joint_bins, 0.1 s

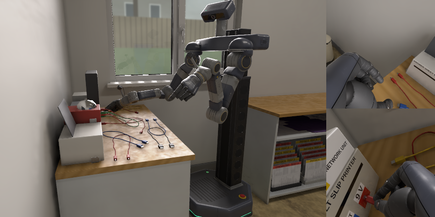R joints 41 38 -56 64 -31 -62 153, 654 -439 801, 85 -17 -50, -24 -97 -8, 0, tips 11 41 124, 17 48 125, 6 43 67, -9 40 60, -21 40 54. L joints -3 27 21 122 3 -92 47, 525 266 996, 57 -46 -68, -64 -77 -1, 19, tips 15 -23 124, 15 -71 125, 6 -43 74, -10 -40 66, -22 -39 59. Torso joints 521. Base. Camera 1008 1091 1175, -46 -86 -23, -88 47 0

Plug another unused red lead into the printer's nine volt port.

128 129 129 127 131 129 127 0 128 128 128 128 128 128 128 128 128 128 128 128 128 128 128 128 128 128 128 128 128 128 51 128 128 128 128 128 128 128 128 128 128 128 128 128 128 128 128 128 128 128
